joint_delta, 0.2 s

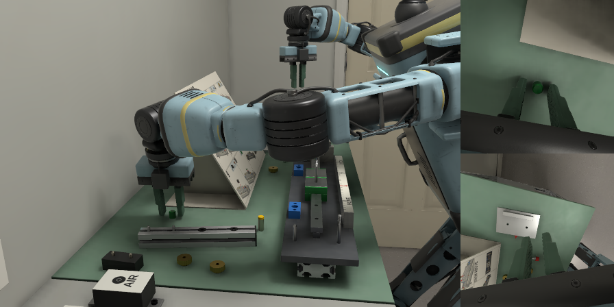R joints 145 79 -98 123 -73 104 109, 369 -379 1066, 0 1 -100, -89 -45 0, 16. L joints 108 35 -87 68 -86 80 -58, 620 240 880, -1 -18 -98, -100 0 1, 31. Torso joints 417. Base. Camera 325 1100 1268, 18 -94 -28, -98 -17 -3

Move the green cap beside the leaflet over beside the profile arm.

L497501500501498496501500 B500500500
